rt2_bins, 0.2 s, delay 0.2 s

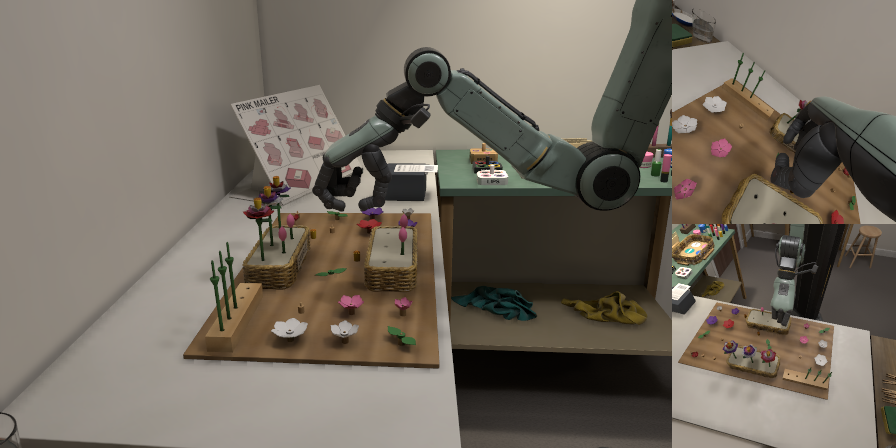R 465 358 938, 1 0 -100, 78 62 1, 9, tips 22 36 129, 24 76 130, 8 52 90, -13 49 80. Base. Camera -197 1060 1261, 67 -66 -34, -72 -70 -4

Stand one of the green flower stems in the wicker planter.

0 135 152 131 129 127 130 235 128 128 128 128 128 128 128 128 128 128 128 128 128 128 128
